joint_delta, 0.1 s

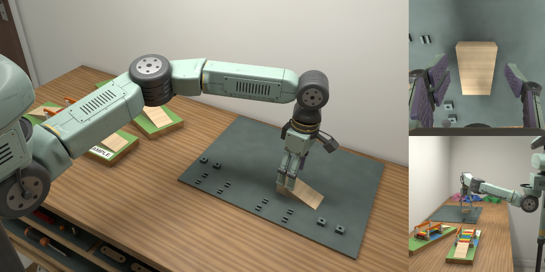R joints 9 103 95 67 76 91 22, 691 -428 66, 0 0 -100, 99 -13 0, 76. Torso joints 618. Base. Camera -32 -551 693, 71 38 -60, 49 -87 2

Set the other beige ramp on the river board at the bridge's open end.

R499498500504502496498500 B500500500
